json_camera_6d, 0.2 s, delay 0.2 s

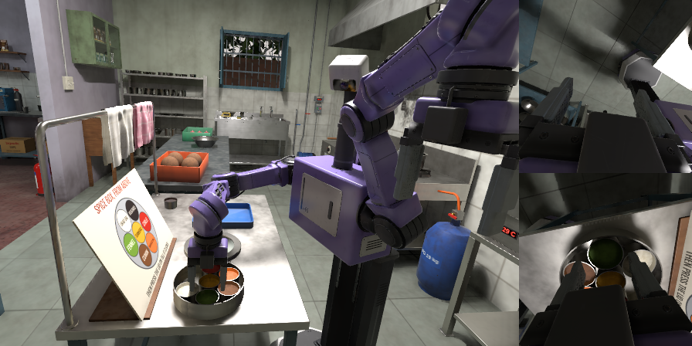R -134 288 732, -6 96 29, -99 -3 -12, 67. L 221 38 341, -6 96 28, -44 -28 86, 94. Base. Camera 573, 6 -96 -28
{"right": {"position": [-0.134, 0.288, 0.732], "rotation": [0.101, 0.293, -0.951, -0.993, -0.033, -0.116], "gripper": 0.067}, "left": {"position": [0.221, 0.038, 0.341], "rotation": [-0.898, 0.072, -0.435, -0.437, -0.279, 0.855], "gripper": 0.094}, "base": [0.000, 0.000, 0.000]}

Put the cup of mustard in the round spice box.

{"right": {"position": [-0.135, 0.282, 0.739], "rotation": [0.084, 0.285, -0.955, -0.994, -0.039, -0.099], "gripper": 0.067}, "left": {"position": [0.221, 0.038, 0.341], "rotation": [-0.898, 0.072, -0.435, -0.437, -0.278, 0.855], "gripper": 0.094}, "base": [0.000, 0.000, 0.000]}
